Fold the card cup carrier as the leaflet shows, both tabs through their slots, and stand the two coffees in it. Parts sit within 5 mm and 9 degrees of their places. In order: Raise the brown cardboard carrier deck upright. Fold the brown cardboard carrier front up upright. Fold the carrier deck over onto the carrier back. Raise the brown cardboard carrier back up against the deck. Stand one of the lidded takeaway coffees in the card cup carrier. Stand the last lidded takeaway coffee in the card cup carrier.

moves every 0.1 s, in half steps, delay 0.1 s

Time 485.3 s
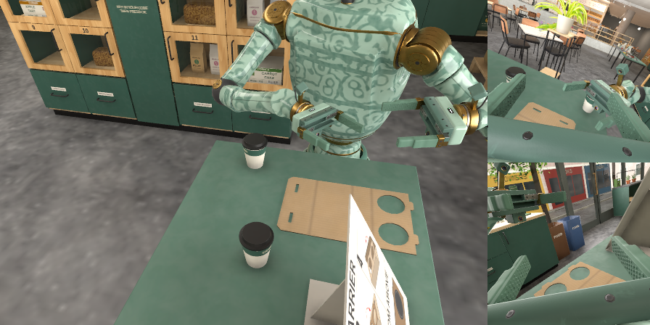C539 R551624422556499417417500444110e475642521 L571606410400507502502490599110e670642450

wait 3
L518512504498502485460
L537526509493502470460
L541532509493504465460
L538534507494504464481
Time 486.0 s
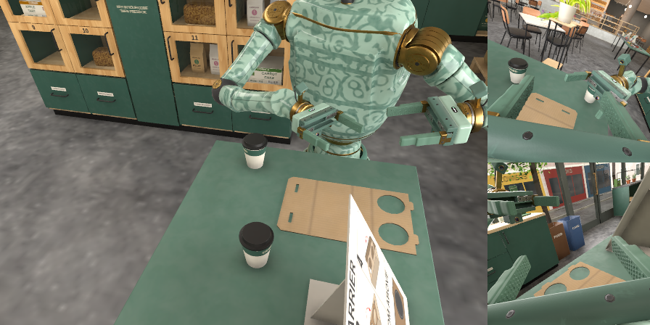C539 R551624422556499417417500444110e475642521 L575609411402518503501491600075e674638450

L536536503493504462500
L536536503493506462500
L532536501494506464500
L527538498493506465500
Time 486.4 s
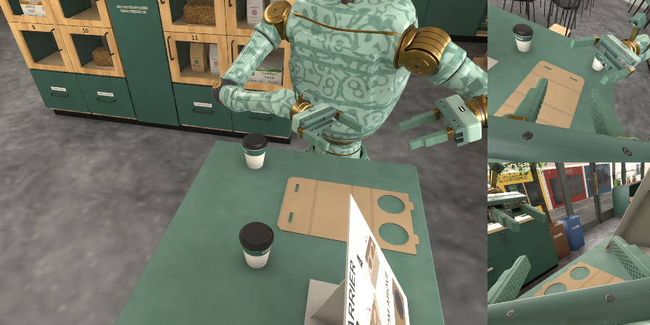C539 R551624422556499417417500444110e475642521 L584618412412547505504496600056e680627450

L524538496492506464500
L520540494493506462500
L516540493494506464500
L514542492493506465500
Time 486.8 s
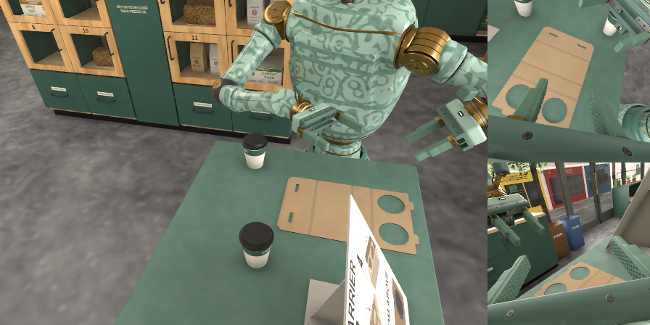C539 R551624422556499417417500444110e475642521 L589627411428569506507499600056e681618446

L512542489493506465500
L508542486493506465500
L502544485492506464500
L497544482492508464500
